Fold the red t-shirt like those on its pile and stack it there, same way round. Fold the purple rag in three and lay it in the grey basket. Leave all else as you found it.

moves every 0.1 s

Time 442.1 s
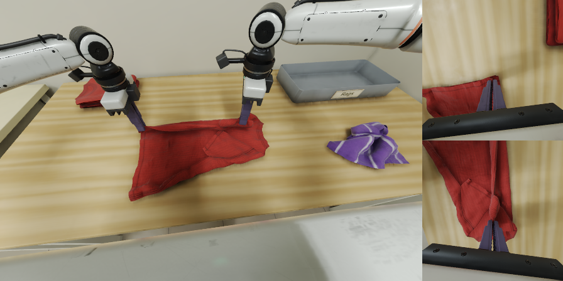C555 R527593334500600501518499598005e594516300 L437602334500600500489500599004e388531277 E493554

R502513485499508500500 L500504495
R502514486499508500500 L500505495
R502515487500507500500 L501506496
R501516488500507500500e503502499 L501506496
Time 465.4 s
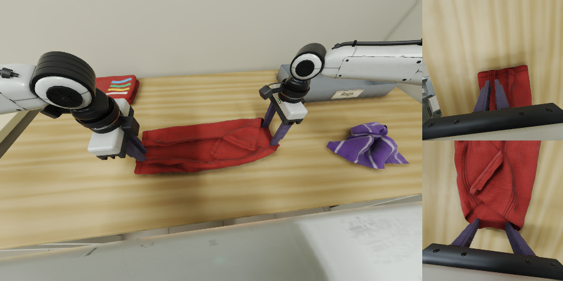C555 R554608332500600500489500599075e613525288 L447598303499599512489488599013e379528267 E493554

L506509488503500500500
L504512491
L503513494
L502513496
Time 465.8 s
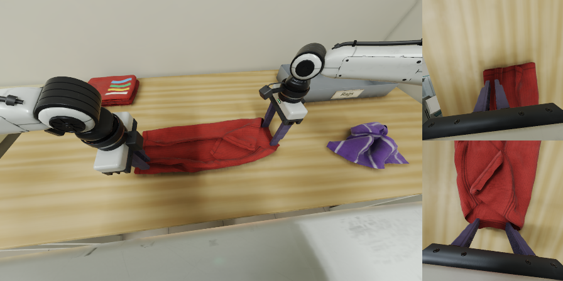C555 R554608332500600500489500599075e613525288 L449603299498599515489485598013e378531267 E493554

L502511499
L501509499
L500507500e501498501
L499505500500500500506e501499500
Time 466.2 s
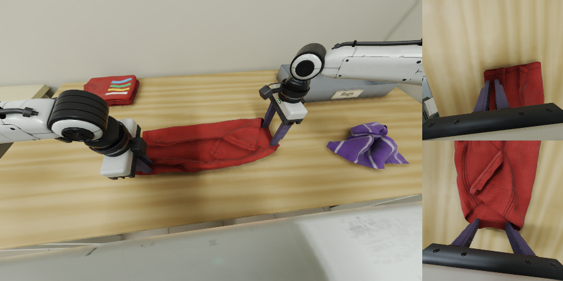C555 R554608332500600500489500599075e613525288 L449607298498599514489486598013e379532267 E493554

Re500500500 L500503503499500500500
L500501503497500500512
L500501503496500500500
L499501503497500500507
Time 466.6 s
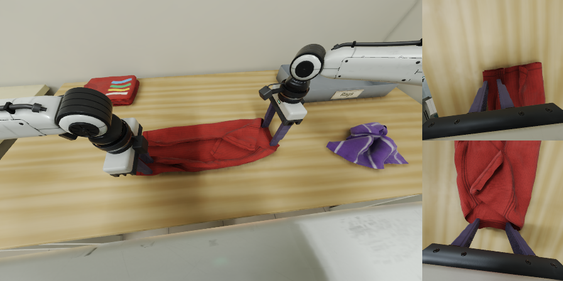C555 R554608332500600500489500599075e613525289 L449608300498599511489489599025e380532268 E493554

L499501504498500499500
L499501504499500499506
L499501504499500500500
L500501504499500500507
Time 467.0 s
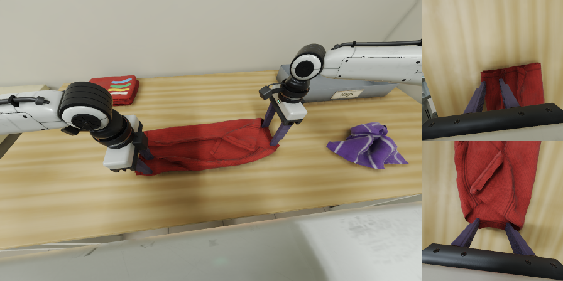C555 R554608332500600500489500599075e613525289 L449608301499600509489491599038e380532269 E493554

L500501504499500500500
L500501504499500500506
L499501505
L499501504499500500506
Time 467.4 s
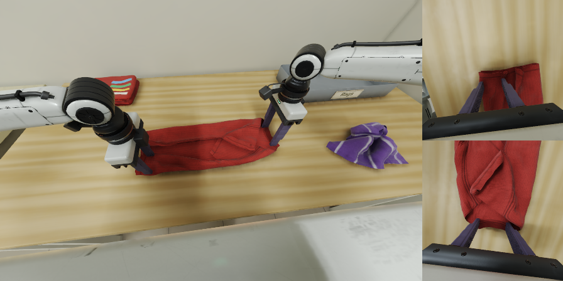C555 R554608332500600500489500599075e613525289 L449608303499600507489493599051e380532269 E493554

L500501504
L500501504500500500506
L499501504500500500500
L499501504500500500507
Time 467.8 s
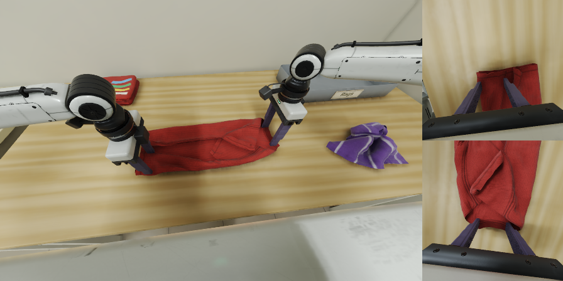C555 R554608332500600500489500599075e613525289 L449608304500600506489494599063e381532270 E493554

L500501505
L500501504500500500506
L499501505
L499501504
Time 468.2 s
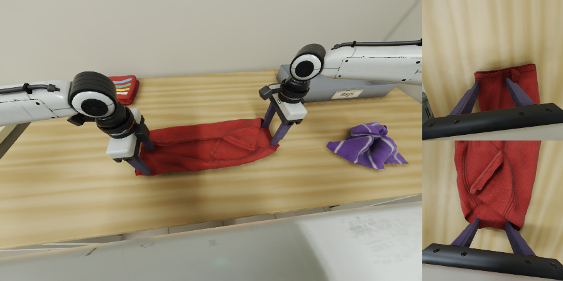C555 R554608332500600500489500599075e613525289 L448608306500600505489495599076e381532270 E493554

L500499503
L500497502
L500490503
L499483504500500500490
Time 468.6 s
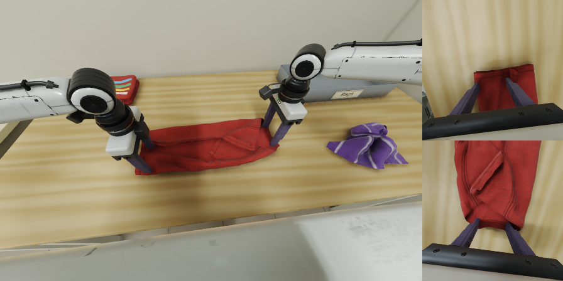C555 R554608332500600500489500599075e613525288 L448606307500600505489495599076e381531270 E493554

L495479510
L491480514500500500489
L494487510
hold
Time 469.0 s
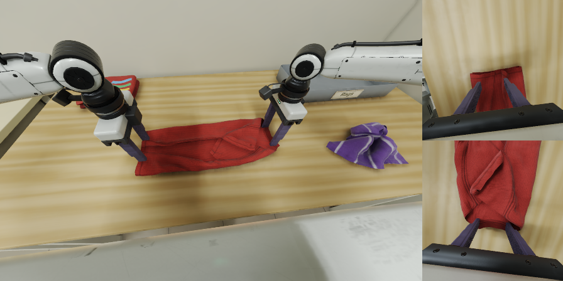C555 R554608332500600500489500599075e613525288 L446598311500600505489495599065e381528270 E493554

hold
L500500501
hold
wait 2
R500492501500501500497 L498501510498500500489
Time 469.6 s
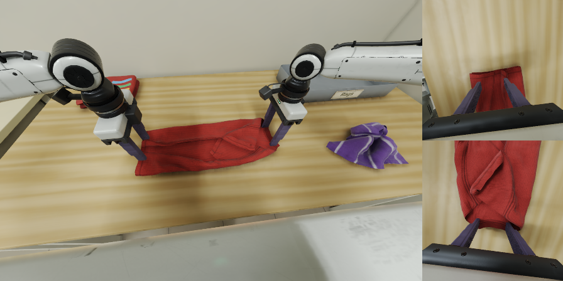C555 R554608332500600500489500599075e613525289 L446598312500600505489495599065e381528270 E493554

R499484500500502500504 L496501519496500500479
R497482500500502500500 L495501522494500499500
R496484500499503500490 L495501520495500499468
R492487500498509500487 L496501519495500500500
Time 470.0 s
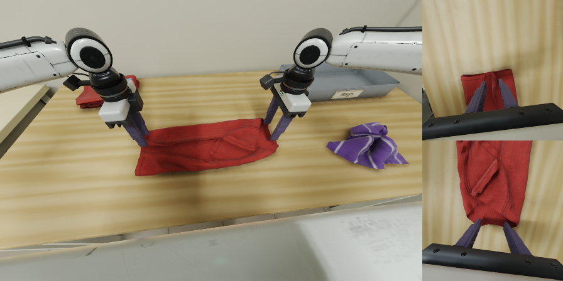C555 R553601332500600499494501600056e613522288 L444598321501600497489503599033e385529274 E493554

R488491498496515501477 L497501517495500500488
R481493498494518501500 L497502515495500499500
R476493498494518501485e482493513 L497502514496500500490
R473494498495518501500 L497502512496500500500
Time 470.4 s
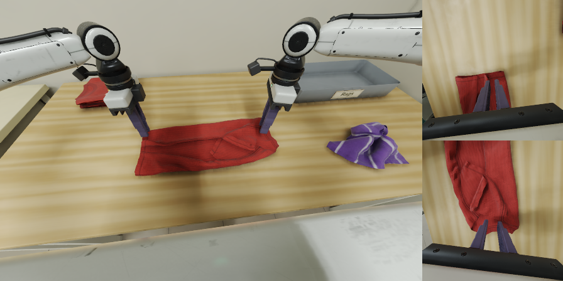C555 R544597332497600492521508597027e607520293 L443598328501599489489511599013e391530279 E493554

R473495498495518501486 L498502510496500500500
R474496498494518501500 L498503508e508498506
R477498498495516501500 L499506507499500500500
R481505498497510501500 L499507507
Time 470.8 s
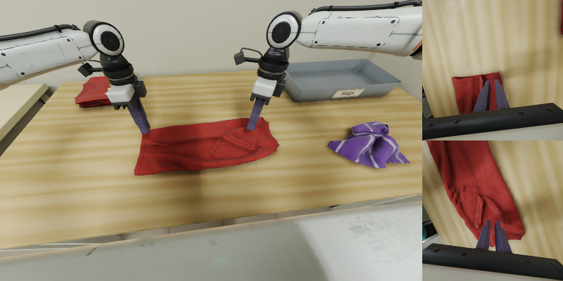C555 R533595331493599485544516588013e599519298 L442600331501599485489515598013e394529282 E493554

R484511498e490501507 L499508506
R488516499 L499509505
R491517499 L499509503
R496515499 L500509502
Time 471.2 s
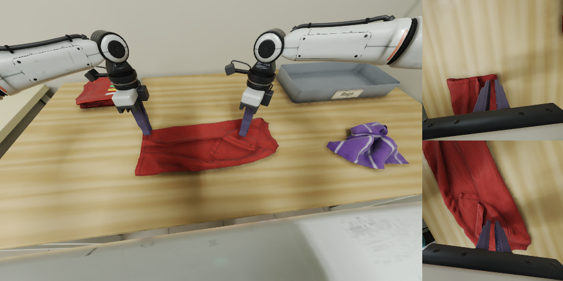C555 R528603330493599485545517588013e595521301 L441604333501599485489515598013e396532283 E493554

R498510500 L500508501
R500508500 L500508500
R500507500501500500506 L500507499501500500505
R500504499502500500500 L500504499
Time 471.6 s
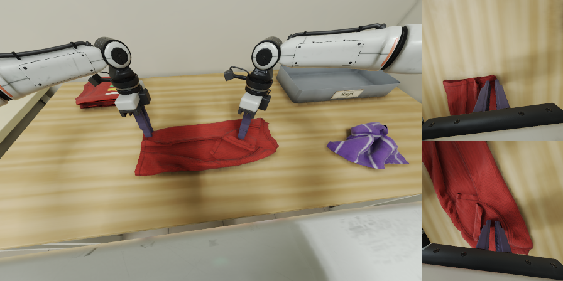C555 R528606330493599486545516588013e595523301 L441608333501599486489514598013e395533283 E493554

R499501498503500499512 L500501498502500500510
R499500497 L500501497503500500500
R498500497502500499506 L500500497503500500515
R498500497502500499500 L500500497
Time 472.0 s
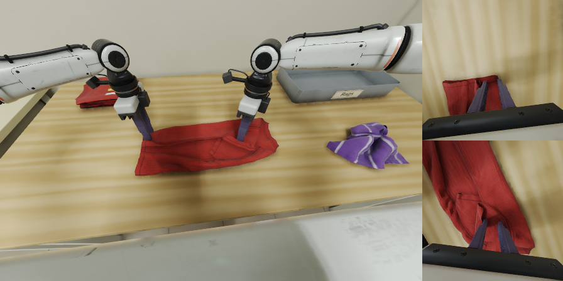C555 R527606329494599490545512588031e595523301 L441608332501599490489510599028e393533281 E493554

R498500497502500499507 L500500497501500500505
R498500497501500499500 L501501497501500500500
R499500497501500499506 L501500497501500500505
R499500497 L500500497501500500500
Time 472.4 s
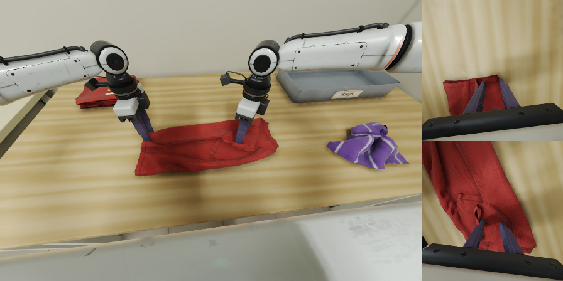C555 R527606327496600492545509589044e595522301 L442608330501600491489509599038e392533280 E493554

R499500497501500500506 L500500497501500500505
R498500497 L500500497
R498500497501500499506 L501500497501500500505
R498500496 L501500497
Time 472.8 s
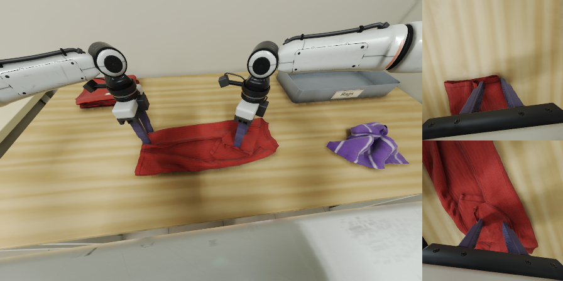C555 R526606326497600493545508589056e595521301 L442608329501600493489507599048e390533279 E493554

R499500496501500500506 L500500498500500500505
R499500497 L500500498500500501500
R499500498500500500506 L500500497501500501505
R498500497 L500500497501500500500
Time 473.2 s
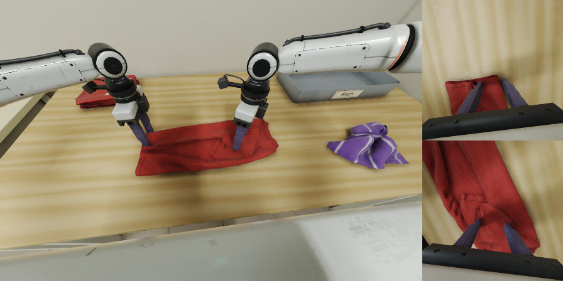C555 R525606325496600494545507589068e595521301 L442608328500600494489506599058e390533279 E493554

R498500497500500499506 L500500497500500500505
R498500497 L501500497500500500500
R499499497501500500500e500495499 L501500497
R500498498 L500499498
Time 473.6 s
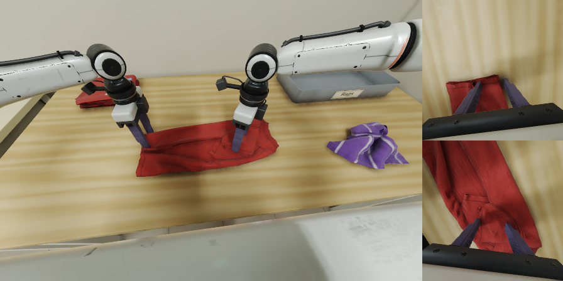C555 R525606323497600495545506589074e594520301 L442608327500600494489506599063e389533278 E493554

R500496500 L500496499
R500491500 L500490500
R500484500 L501484500
R505479500 L508479496
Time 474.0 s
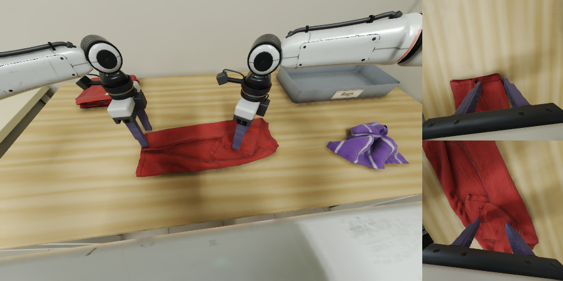C555 R525601323497600495545506589074e595518300 L442602326500600494489506599063e389531278 E493554

R508479501 L514479493
R507487500 L511487494
R502496500
hold
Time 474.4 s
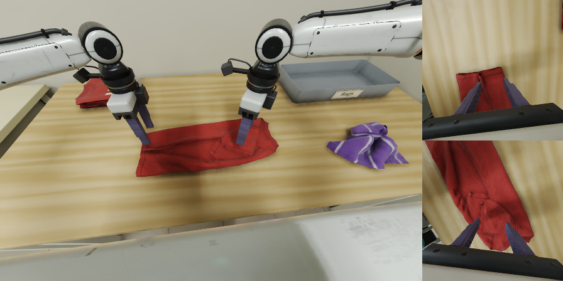C555 R527596324497600495546506589074e597516298 L446598325500600494489506599063e390529278 E493554

hold
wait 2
R500501500
hold
R501501500
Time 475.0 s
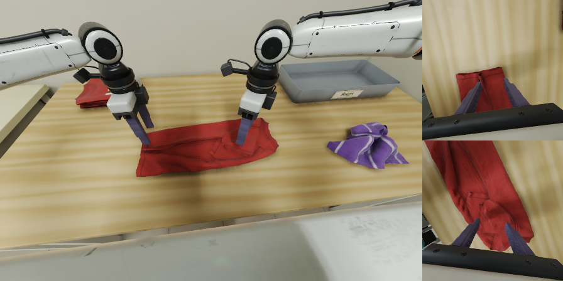C555 R527596324497600495546506589074e597516298 L446598325500600494489506599063e390529278 E493554

hold
hold
hold
L500502491501500500509
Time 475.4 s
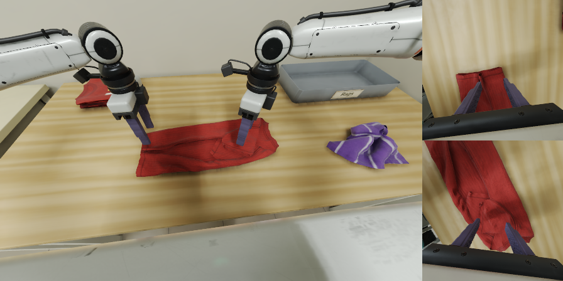C555 R527597324497600495545506589074e597516298 L446598324500600494489506599063e390529278 E493554

L500505482503500500517
L499507481503500500500
L499507483502500500516e491499491
L500507487503500500500
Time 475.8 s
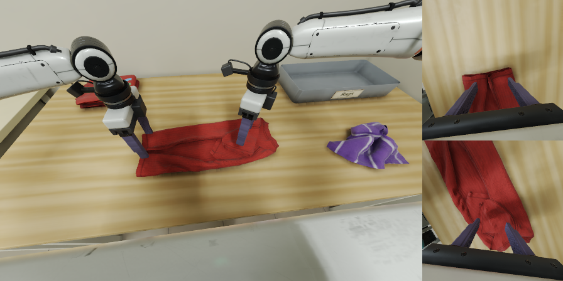C555 R527597324497600494546506589074e597516298 L446601316500600499489501599088e385529274 E493554

L501507490503500500500
L501509492
L500510495
L500510497
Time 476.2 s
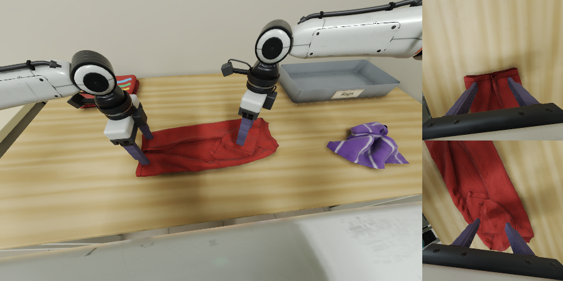C555 R527596324497600495546506589074e597516298 L446605313500600501489499599088e383530272 E493554

L500509498
L500507499
L500506499
L500504500
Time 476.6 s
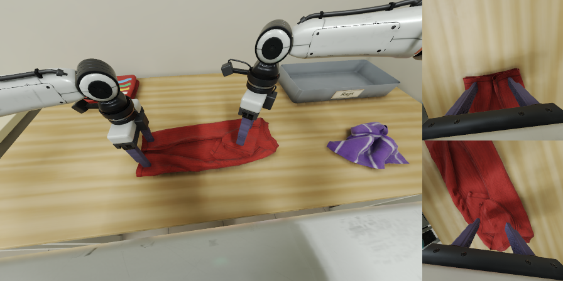C555 R527596324497600495546506589074e597516298 L446608313500600501489499599088e383532272 E493554

L500503500500500501507
L500502501
L500502503500500500513
L499502504
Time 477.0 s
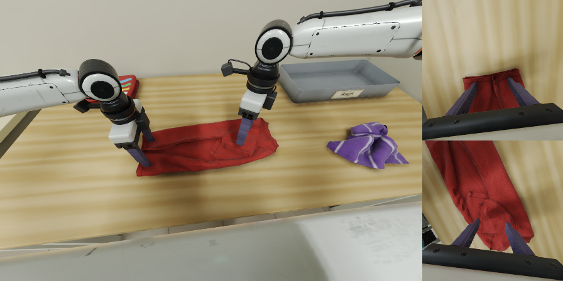C555 R527596324497600495546506589074e597516298 L446608314500600501489499599096e383532273 E493554

L499502504500500500519
L500502504
L500502504500500500507
L499502504
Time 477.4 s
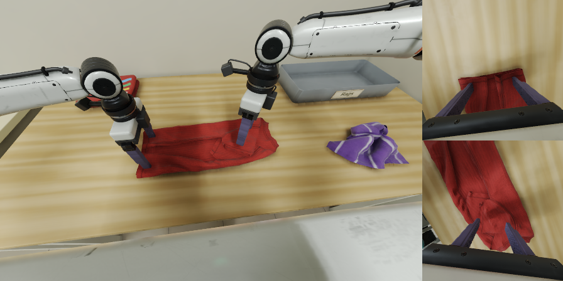C555 R527596324497600495546506589074e597516298 L446608315500600500489500599114e384532273 E493554

L499501504501500500506
L499502504
L499502504500500500507
L499502504
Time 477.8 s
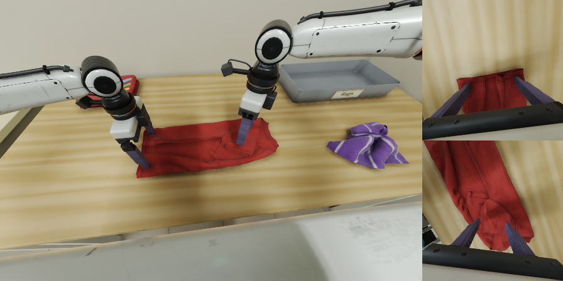C555 R527596324497600495546506589074e597516298 L446608317500600500489500599126e384533274 E493554

L500502504
L500501503
L500499501
L500493501
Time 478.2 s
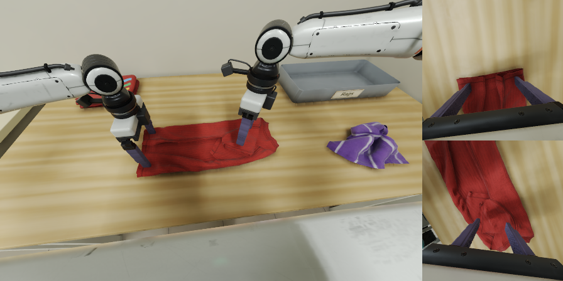C555 R527596324497600495546506589074e597516298 L446607317500600500489500599126e385532274 E493554

L500486501
L502483501
L503484500501500500484
L504488499
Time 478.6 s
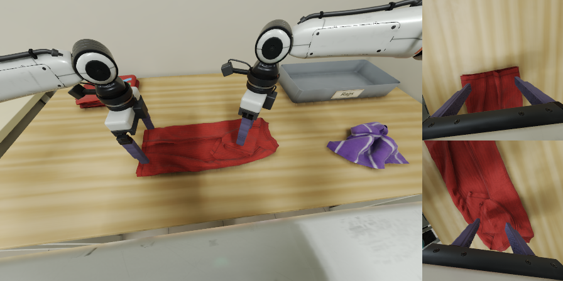C555 R527596324497600495546506589074e597516298 L447601317500600501489499599126e385530274 E493554

L506489499501500500467
L509490498502500500500
L512490496502500500460e504491503
L516491494502500501473
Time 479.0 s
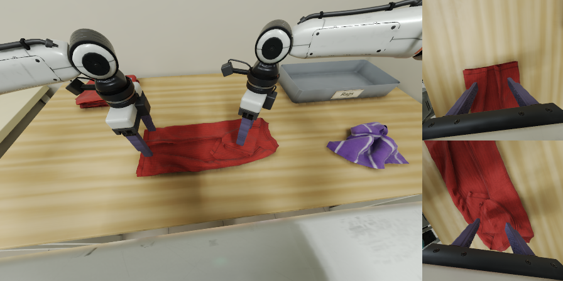C555 R527597324497600495546506589074e597516298 L451596316500600504489496599078e386527275 E493554

L519491492502500501475
L522492490
L524492490501500500484
L527493488502500500500
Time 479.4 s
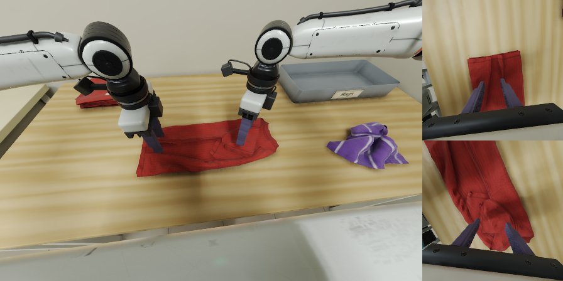C555 R527597324497600495546506589074e597516298 L461593312499600506489493599045e391525279 E493554

L530494486502500500484
L533496485
L535497484501500499484e526493515
L537497483502500500500e528491515
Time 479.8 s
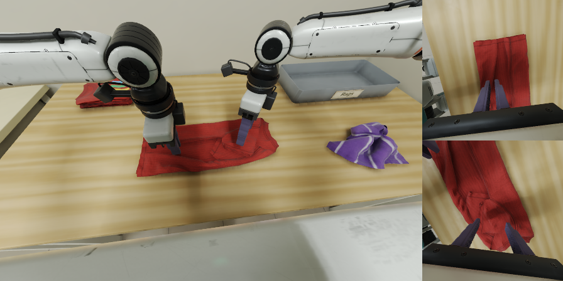C555 R527597324497600495546506589074e597516298 L476591305499600509489491599013e401522285 E493554

L536498484502500500500e531494515
L523499490e520498509
Le505499502
hold
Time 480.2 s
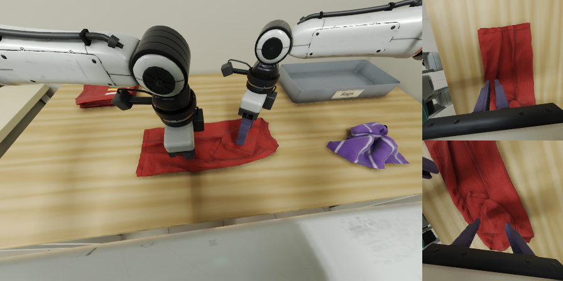C555 R527596324497600495546506589074e597516298 L484590301499599511489489599013e410520289 E493554

hold
L505509500
L509517499501500500500
L509519499502500500500
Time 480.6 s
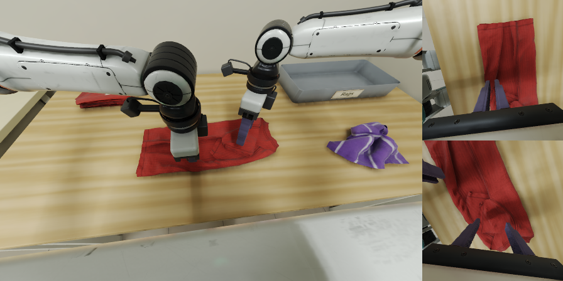C555 R527596324497600495546506589074e597516298 L485594301499599511489489599013e412522290 E493554

L509517500
L507516500501500500500
L506515500502500500500
L504513499
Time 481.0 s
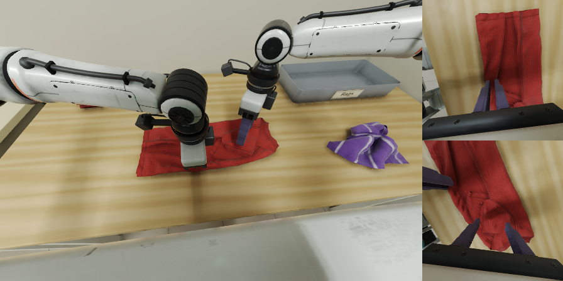C555 R527596324497600495546506589074e597516298 L489602301498599514489486598013e415525292 E493554

L503511500501500500500
L501510501501500500500
L500510500
L500508500
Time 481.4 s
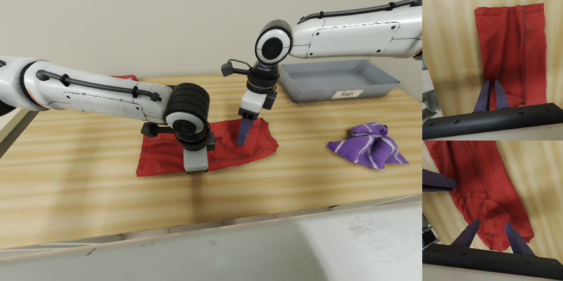C555 R527596324497600495546506589074e597516298 L489606301498599515489485598013e416528293 E493554

L500507500500500500505
L500504501499500500500
L500501503498500500510
L499501503497500500500
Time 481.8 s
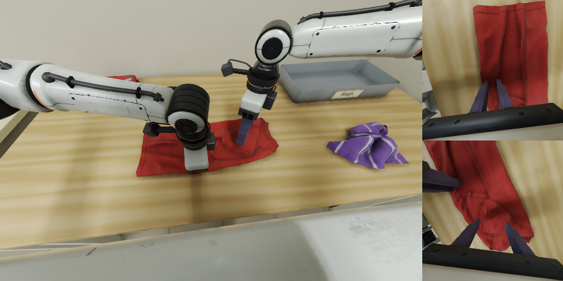C555 R527596324497600495546506589074e597516298 L489607302498599512489487599023e416529293 E493554

L499501503498500500506
L499501504499500500500
L500501503498500500505
L500501503
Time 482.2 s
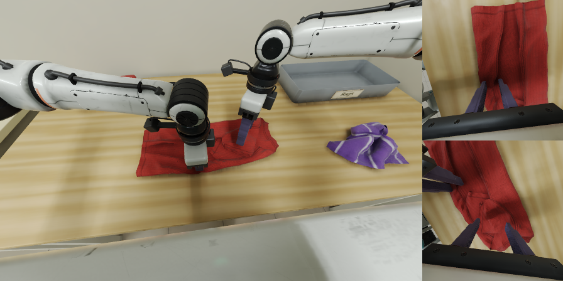C555 R527596324497600495546506589074e597516298 L489607303499600509489490599034e416530293 E493554

L499501503499500499505
L499501503
L499501503499500500505
L499501504
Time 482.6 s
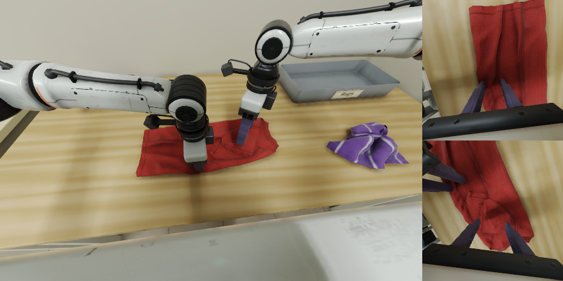C555 R527596324497600495546506589074e597516298 L489607304499600508489492599044e415530293 E493554

L500501503499500500506
L500501503
L499501503
L499500502
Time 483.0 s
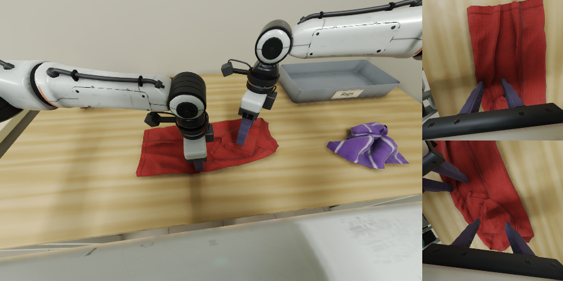C555 R527596324497600495546506589074e597516298 L489607306499600507489493599050e415530293 E493554

L499497501
L500490501
L501483501e500486499
L505475503e505483500
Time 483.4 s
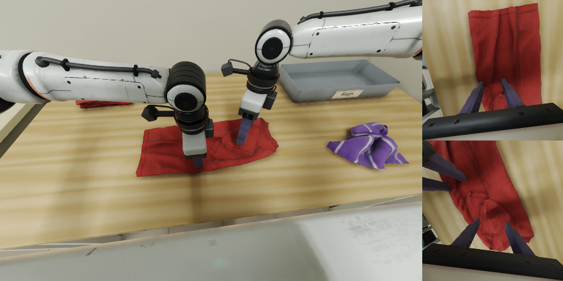C555 R527596324497600495546506589074e597516298 L489602306499600508489492599050e415527293 E493554

L508471505
L506480504
hold
hold
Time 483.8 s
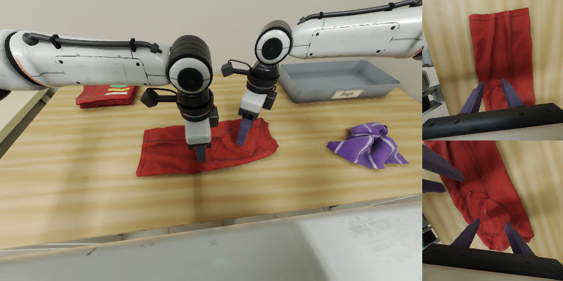C555 R527597324497600495546506589074e597516298 L491595307499600507489493599050e417523293 E493554

hold
B500500495
B500500482
B500500465
L501500500 B500500450
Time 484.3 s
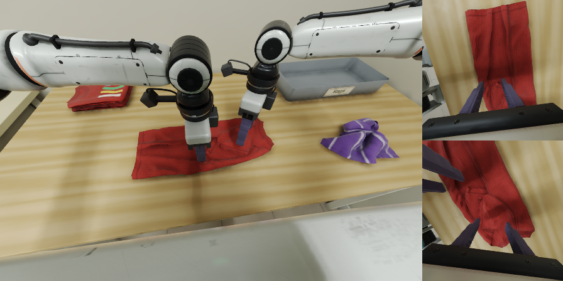C555 R527597324497600495546506589074e598516298 L491595307499600507489493599050e417523293 E493554

R501500500 B500500441
R501500500 L501500500 B500500440
B500500447
B500500461
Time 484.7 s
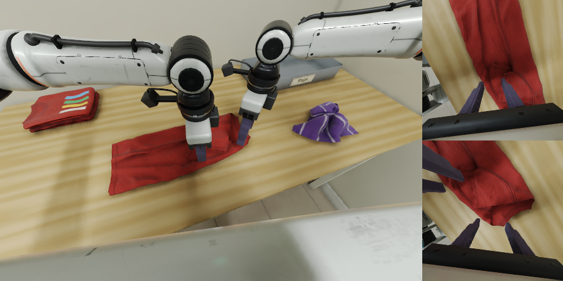C555 R527597324497600495546506589074e598516298 L492595307499600507489493599050e418523293 E493554

R499500500 L499500500 B500500479
hold
R498500500 L498500500
R499500500 L499500500
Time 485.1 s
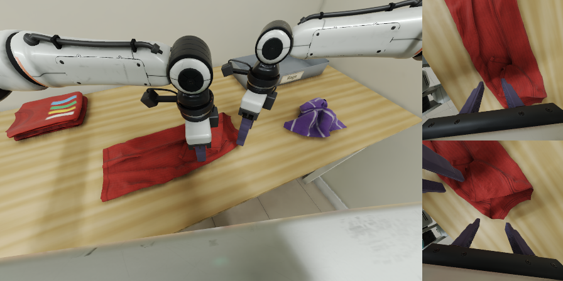C555 R527597324497600495545506589074e597516298 L491595307499600507489492599050e417523293 E493554

hold
hold
R496499509500493500496 L500499500500495500500
R492497518499485500492 L500498501500489500496
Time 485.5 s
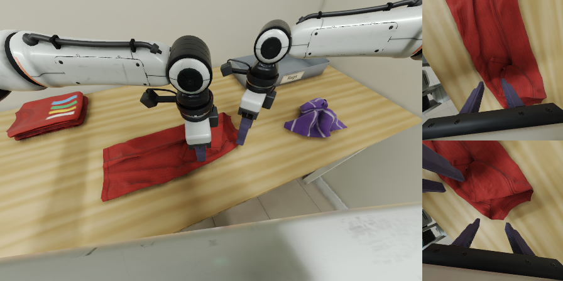C555 R526596325497600494542506591074e596517299 L491595307499600508486492599050e417523293 E493554

R490497521499483501500 L500498502500487499500
R490497520500483501496 L501498502501487499495
R491497520500482501500 L502498501501487499500
R491497520500482500496 L502498501500488499500
